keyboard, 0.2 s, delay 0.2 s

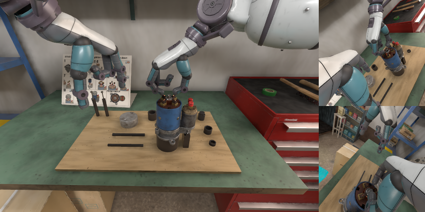R 29 203 410, 0 100 -3, -100 0 2, 12, tips 24 36 134, 26 81 136, 9 54 93. L -138 150 325, 1 100 0, -49 1 -87, 70, tips 21 3 153, 21 -119 154, 9 -55 92. Base. Camera 436, 0 52 86, 100 0 0

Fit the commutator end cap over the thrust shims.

R> d28 r12 s13 e6 L> a1 f18 w21 q8 x1
